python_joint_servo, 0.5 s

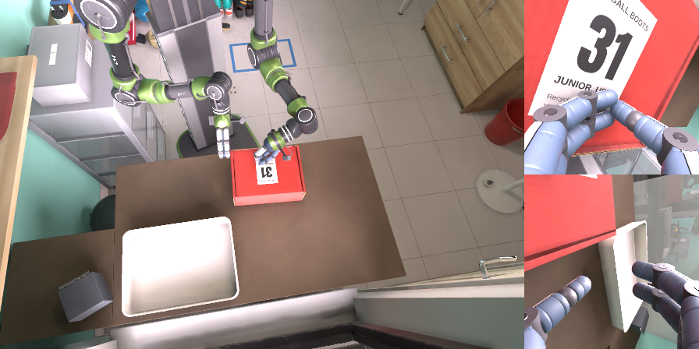R joints -52 -19 131 -18 -106 69, 374 -87 181, 78 -33 -53, 49 -20 85, 39, tips 0 -29 146, 12 28 147, -12 28 147. L joints -2 -5 102 73 -91 98, 429 28 116, -1 -54 -84, -1 -84 54, 0, tips 0 7 144, 12 -3 145, -12 -4 145. Torso joints 691. Base. Camera 849 -227 1171, -32 21 -93, 47 88 3
right.servo_j([-0.904, -0.325, 2.281, -0.321, -1.857, 1.200])
right.gripper.move(0.039)
right.move_thumb(0.000, -0.029, 0.146)
right.move_index(0.012, 0.028, 0.147)
right.move_middle(-0.012, 0.028, 0.147)
left.servo_j([-0.035, -0.080, 1.786, 1.270, -1.593, 1.707])
left.gripper.move(0.000)
left.move_thumb(0.000, 0.007, 0.144)
left.move_index(0.012, -0.003, 0.145)
left.move_middle(-0.012, -0.004, 0.145)
torso.move(0.691)
base.move(0.000, 0.000, 0.000)

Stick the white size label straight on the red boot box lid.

right.gripper.move(0.040)
left.servo_j([-0.026, -0.050, 1.842, 1.279, -1.628, 1.787])
left.move_thumb(0.000, -0.014, 0.132)
left.move_index(0.012, 0.011, 0.137)
left.move_middle(-0.012, 0.010, 0.138)
